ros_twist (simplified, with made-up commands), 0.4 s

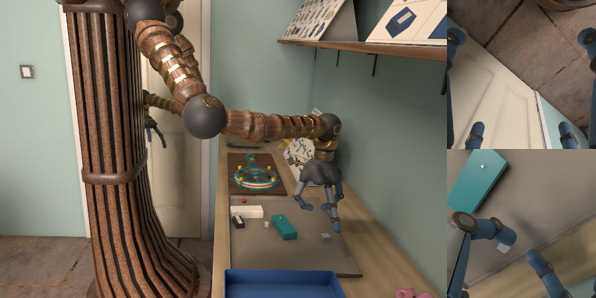R 648 -368 77, -1 0 -100, 99 14 -1, 26, tips 0 -23 163, 146 0 158, 0 23 163, -146 0 158. L -117 518 1, 0 0 -100, 0 -100 0, 195, tips 0 110 179, 110 0 179, 0 -110 179, -110 0 179. Base. Camera 337 -1375 611, 0 95 -31, 100 1 2

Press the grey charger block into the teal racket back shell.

right_twist: {linear: {x: 0.045, y: -0.143, z: -0.072}, angular: {x: 0.01, y: -0.01, z: 0.04}}
right_gripper: {position: 0.026}
right_thumb: {thumb_x: 0.000, thumb_y: 0.000, thumb_z: 0.000}
right_index: {index_x: 0.000, index_y: 0.000, index_z: 0.000}
right_middle: {middle_x: 0.000, middle_y: 0.000, middle_z: 0.000}
right_ring: {ring_x: 0.000, ring_y: 0.000, ring_z: 0.000}
left_twist: {linear: {x: 0.000, y: -0.001, z: 0.001}, angular: {x: 0.00, y: 0.00, z: 0.00}}
left_gripper: {position: 0.195}
left_thumb: {thumb_x: 0.000, thumb_y: 0.000, thumb_z: 0.000}
left_index: {index_x: 0.000, index_y: 0.000, index_z: 0.000}
left_middle: {middle_x: 0.000, middle_y: 0.000, middle_z: 0.000}
left_ring: {ring_x: 0.000, ring_y: 0.000, ring_z: 0.000}
cmd_vel: {linear: {x: 0.000, y: 0.000}, angular: {z: 0.000}}
